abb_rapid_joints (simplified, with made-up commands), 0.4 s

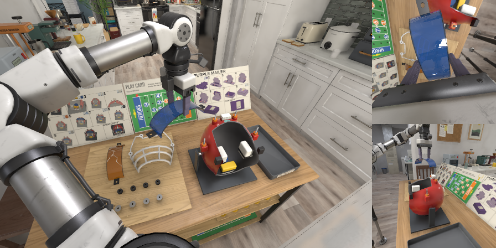R joints -32 115 74 104 62 98 -3, 641 -194 387, 1 0 -100, -96 -27 -1, 69. Torso joints 684. Base. Head -25 43. Camera 245 -35 701, 66 -31 -68, -43 -90 0
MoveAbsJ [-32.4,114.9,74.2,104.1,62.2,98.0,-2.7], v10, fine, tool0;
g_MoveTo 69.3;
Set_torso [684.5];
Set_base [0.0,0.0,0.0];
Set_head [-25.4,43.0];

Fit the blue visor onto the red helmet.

MoveAbsJ [-14.7,112.7,74.1,101.5,64.5,99.7,-3.0], v400, fine, tool0;
g_MoveTo 59.3;
Set_torso [685.7];
Set_base [-0.1,-0.1,0.0];
Set_head [-25.5,43.0];
